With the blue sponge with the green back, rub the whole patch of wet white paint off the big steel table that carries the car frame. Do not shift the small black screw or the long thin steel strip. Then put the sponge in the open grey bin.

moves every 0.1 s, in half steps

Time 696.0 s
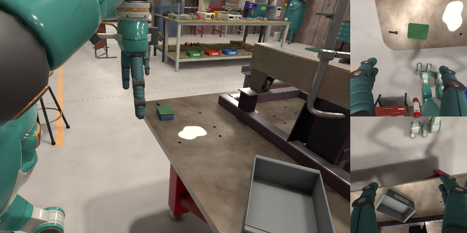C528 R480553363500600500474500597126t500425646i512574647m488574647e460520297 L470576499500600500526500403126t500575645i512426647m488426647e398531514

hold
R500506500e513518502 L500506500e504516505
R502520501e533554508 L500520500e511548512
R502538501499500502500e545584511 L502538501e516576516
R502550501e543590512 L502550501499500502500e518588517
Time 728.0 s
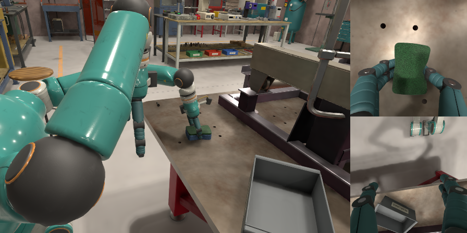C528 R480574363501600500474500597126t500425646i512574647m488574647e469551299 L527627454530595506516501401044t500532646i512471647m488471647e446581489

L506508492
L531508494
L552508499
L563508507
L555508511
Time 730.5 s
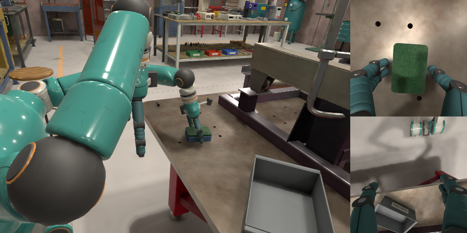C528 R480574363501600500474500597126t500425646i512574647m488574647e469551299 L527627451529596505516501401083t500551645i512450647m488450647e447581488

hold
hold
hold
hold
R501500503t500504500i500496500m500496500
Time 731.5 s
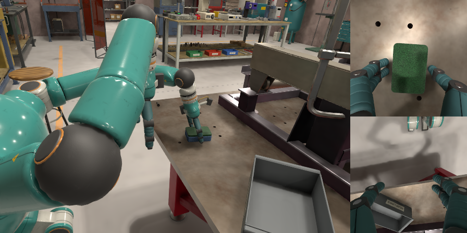C528 R485579374505600500475501597099t500441645i512557646m488557646e473551306 L527627451529596505516501401082t500550646i512451647m488450647e447581488

R538536583504504491500t500506500i500495500m500495500e520496560 L500498500
R539536585502504489500t500498501i500496501m500496501e521500565 L496488499
R538538586502504489500t500510502i500486501m500486501e522504568 L493476500
R538540586503502488500t500502500i500499500m500499500e519508568 L487454498
R539538585503502488500t500506500i500497500m500497500e516510569 L479432498
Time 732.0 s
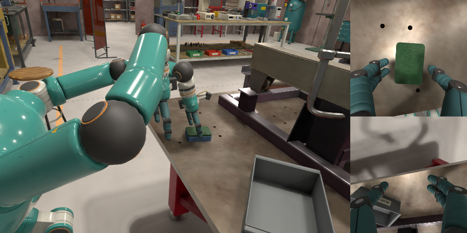C528 R496589398515599502478501598085t500447647i512549647m488549647e478551324 L525619451529596505516501401082t500550646i512451647m488450647e446578488

R539538585503504488500t500498498i500505499m500505499e512512571 L471422511
R538538586505504489500t500499499e508510573 L464420529
R538538586503502488500 L459432550
R538536586503502488500 L459440564
R538538586502502489500 L458450573
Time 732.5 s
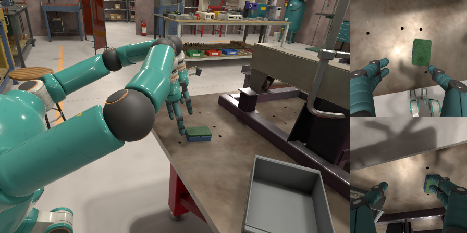C528 R507599421525597504481501598089t500446645i512553646m488553646e480555345 L514600463529596505516501401082t500550646i512451647m488450647e438569496

R541538586502504489500 L457450575
R539538585503504488500 L458450573
R538538583503502488500 L459450571
R535534580505502489500 L461454568
R532530570504502491500 L467462560
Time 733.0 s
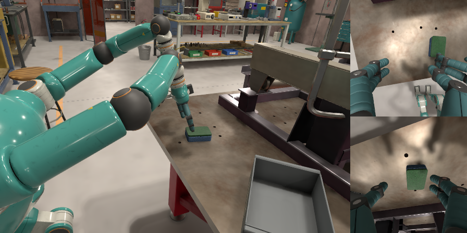C528 R518609444533594505484500599089t500446645i512553646m488553646e476564369 L503587482529596505516501401082t500550646i512451647m488450647e426566506

R524522550503502492500 L476472542
R514514529502500494500 L486482524500500500500
R508504513 L495492511
hold
hold
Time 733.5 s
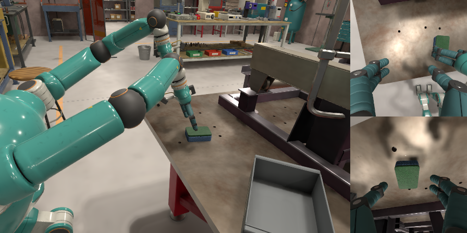C528 R521612450536593506484500599089t500446645i512553646m488553646e473568378 L501584487529596505515500401082t500550646i512451647m488450647e423565508

L500500500
hold
R500500500
R504504501t500501500i500499500m500499500
R510512500500502500500
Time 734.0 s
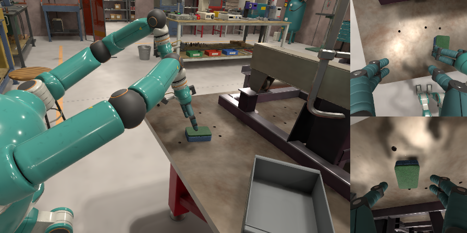C528 R522612450537593506484500599089t500447645i512552646m488552646e473568378 L501584487529596505516501401082t500550646i512451647m488450647e423565508

R517526500t500505500i500497500m500497500e499508509
R525540502500502500500t500516500i500489501m500489501 Le496492499
R527544504t500503500i500497500m500497500
R521542502t500514499i500488500m500488500
R515536503t500494500i500502500m500502500
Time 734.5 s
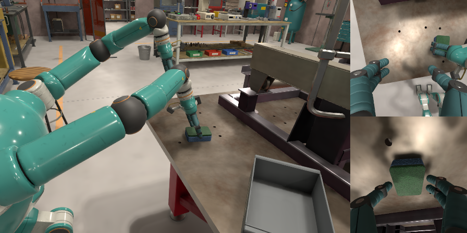C528 R527622450536593505486500599067t500459645i512543647m488543647e473574381 L501584487529596505516501401082t500550646i512451647m488450647e422564508

R511528502
R506518502
R503508499
hold
hold
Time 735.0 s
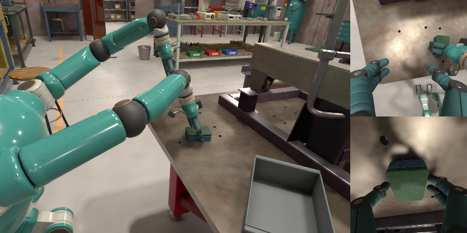C528 R529626451537593505486500599080t500451646i512548647m488548647e473576382 L501584487529596505516501401082t500550646i512451647m488450647e422564508

Rt500509500i500492500m500492500
Rt500513500i500489500m500489500
Ri500489500m500489500
Rt500503499i500497499m500497499
Rt500515497i500487498m500488498
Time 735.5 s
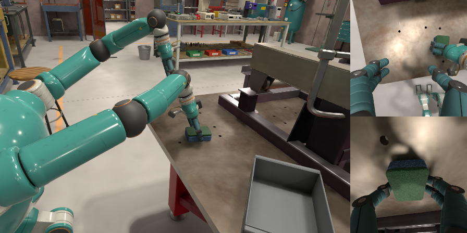C528 R529626450537593505486500599061t500461645i512539647m488538647e473576382 L501584487529596505516501401082t500550646i512451647m488450647e422564508

Rt500528492i500478495m500478495
Rt500534489i500473494m500473494
Rt500525492m500478495
Rt500514497i500486498m500485498
Rt500505500i500492499m500492499
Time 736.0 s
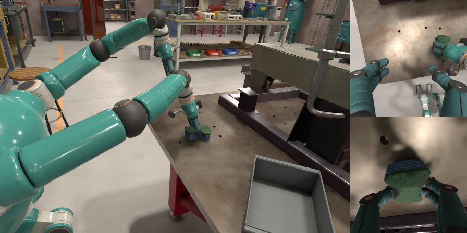C528 R529626450537593505486500599026t500480642i512522645m488523645e473576382 L501584487529596505516501401082t500550646i512451647m488450647e422564508

Rt500502501i500496500m500495500
Rt500502501i500497500m500496500
Rt500502500i500498500m500497500
Rt500502500i500498500m500497500
Rm500497500
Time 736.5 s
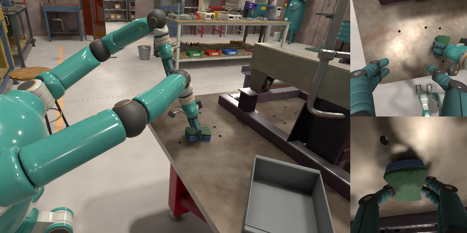C528 R529626450537593505486500599037t500473646i512526647m488526647e473576382 L501584487529596505516501401082t500550646i512451647m488450647e422564508

Rt500503499i500497499m500497499
Ri500497499m500497499
R502496497t500504499m500497499
R505488489500502500500t500504499
R510476475500506500500i500497499
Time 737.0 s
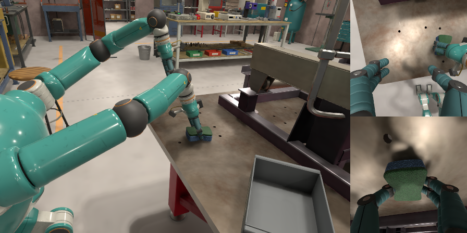C528 R529624449537593505487500599041t500470646i512528647m488528647e473576381 L501584487529596505516501401082t500550646i512451647m488450647e422564508

R518460456500508500500
R523450441500510500500m500496499
R527444429500514500500
R529444421500514500500i500496500
R532448418500514500500e516466441
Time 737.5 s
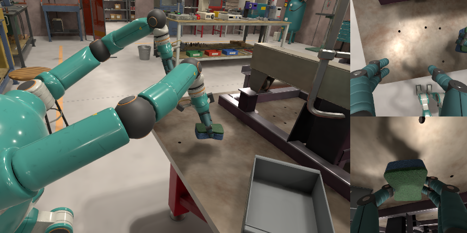C528 R536610430537593501498500600043t500470646i512529647m488529647e479568367 L501584487529596505516501401082t500550646i512451647m488450647e422564508

R533454416499514502500e511470445
R534458414499514502500e509476443
R533464411500514500500e512480440
R536472408500514500500e510484439
R536476408500514500500
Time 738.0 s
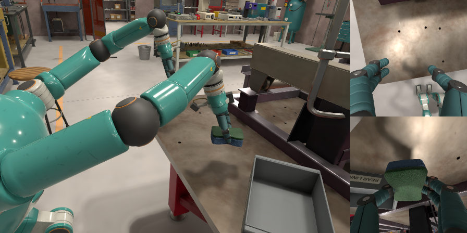C528 R546600406537593496511500599043t500470646i512530647m488529647e482561350 L501584487529596505516501401082t500550646i512451647m488450647e422564508

R536482408499512502500
R537486407498512499500
R536492404498512499500
R535496405500512500500e501496448
R537500407500514500500
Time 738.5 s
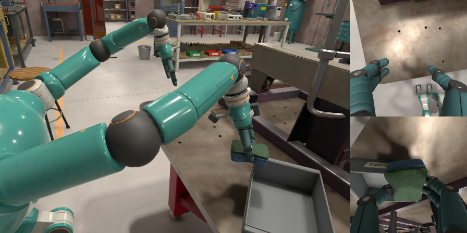C528 R555598380536593492523500597043t500470646i512530647m488529647e483560335 L501584487529596505516501401082t500550646i512451647m488450647e422564508

R537498407500512500500
R536500404500512500500
R534500407498512499500
R533500416498510499500
R527500431500508500500
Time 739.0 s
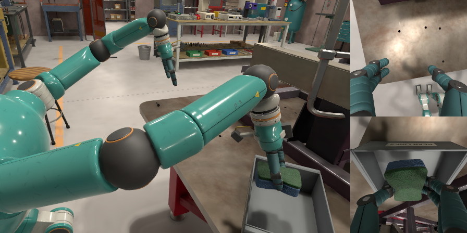C528 R564598355535593488533500594043t500470646i512530647m488529647e484563324 L501584487529596505516501401082t500550646i512451647m488450647e422564508

R517500454500506500500
R510498475e498496496
R504498491498502499500e497494501
Re499496502
hold
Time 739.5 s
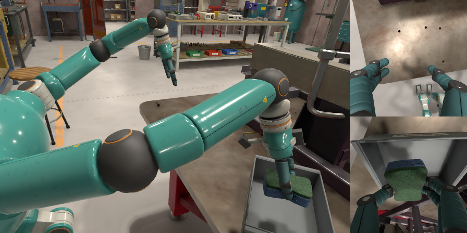C528 R566598350535593486535500594043t500470646i512530647m488529647e483563323 L501584487529596505516501401082t500550646i512451647m488450647e422564508

hold
hold
R500512500
R501526498
R503544495502500501500
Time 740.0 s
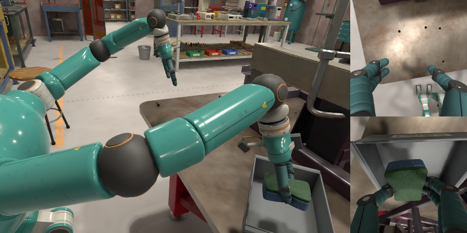C528 R566602350535593486535500594043t500470646i512530647m488529647e484564321 L501584487529596505516501401082t500550646i512451647m488450647e422564508

R503560495
R503574495
R503576495
R502568497e503520485
R501556498t500504499m500496499
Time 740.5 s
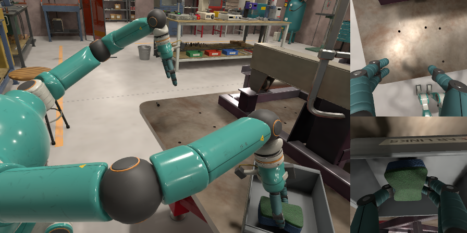C528 R567620349535593487535500594043t500470646i512530647m488529647e485571316 L501584487529596505516501401082t500550646i512451647m488450647e422564508

R501540498t500499500i500500499m500501500
R500526500t500492500i500508500m500509500
R500512500t500487499i500513499m500514499
Rt500489499i500512499m500512499
Rt500491499i500509499m500509499
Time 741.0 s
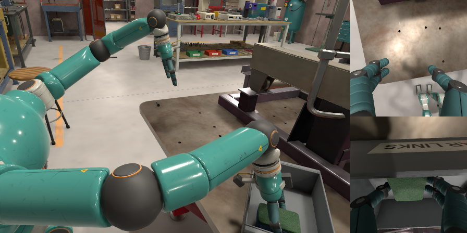C528 R567625349535593487535500594069t500456645i512542647m488542647e486573315 L501584487529596505516501401082t500550646i512451647m488450647e422564508

R500500500t500497500i500504500m500503500
Rt500497500i500504500m500503500
Rt500498500i500503500m500503500
hold
hold
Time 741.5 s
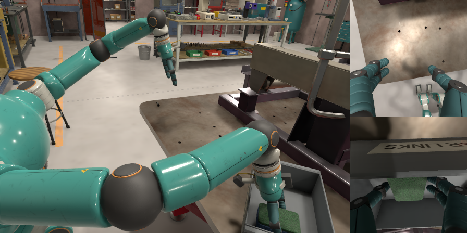C528 R567625349535593487535500594078t500452645i512547647m488547646e486573315 L501584487529596505516501401082t500550646i512451647m488450647e422564508

R500498500
R500486500
R500470500
R500446500
R500424500
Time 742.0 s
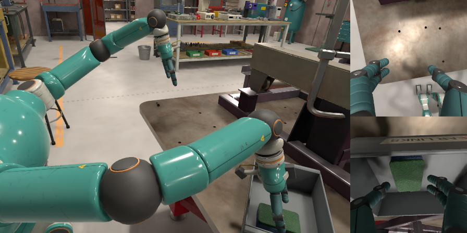C528 R567616349535593487535500594078t500452645i512547647m488547646e485571316 L501584487529596505516501401082t500550646i512451647m488450647e422564508

R494406501
R488400499
R473408496e483454503
R462424496
R465448495
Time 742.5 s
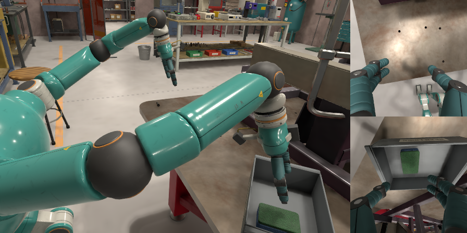C528 R561593348535593487535500594078t500452645i512547647m488547646e482560317 L501584487529596505516501401082t500550646i512451647m488450647e422564508

R477470499
R488488499
hold
hold
hold
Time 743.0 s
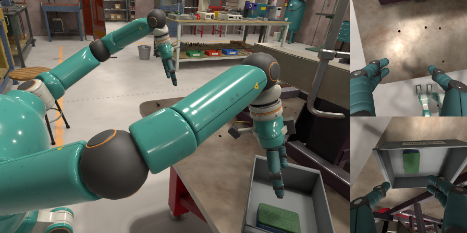C528 R559590348535593487535500594078t500452645i512547647m488547646e480559315 L501584487529596505516501401082t500550646i512451647m488450647e422564508

hold
hold
hold
hold
hold
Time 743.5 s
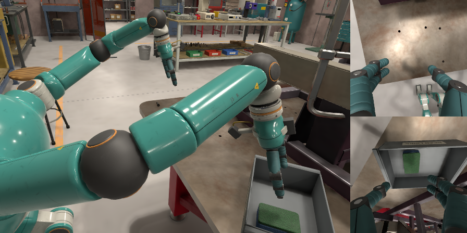C528 R559590348534593487535500594078t500452645i512547647m488547646e480559316 L501584487529596505516501401082t500550646i512451647m488450647e422564508

hold
hold
hold
hold
hold
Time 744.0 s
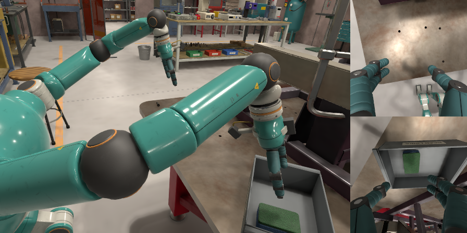C528 R559590348534593487535500594078t500452645i512547647m488547646e480559316 L501584487529596505516501401082t500550646i512451647m488450647e422564508

hold
hold
hold
hold
hold
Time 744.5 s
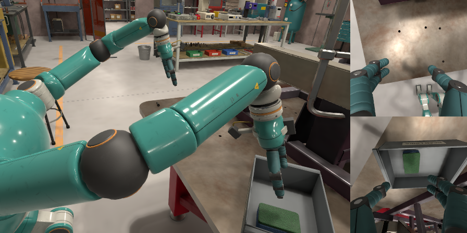C528 R559590348534593487535500594078t500452645i512547647m488547646e480559316 L501584487529596505516501401082t500550646i512451647m488450647e422564508

done
